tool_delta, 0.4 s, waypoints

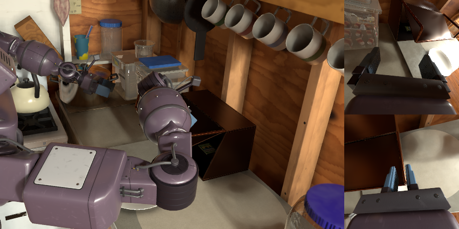R 80 518 1011, 63 72 29, 43 -1 -90, 21. L -218 589 1380, 94 33 -9, -3 -19 -98, 94. Camera 778, 3 44 90, 100 -6 0

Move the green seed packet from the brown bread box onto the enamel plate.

R447501502499505500517 L500500499
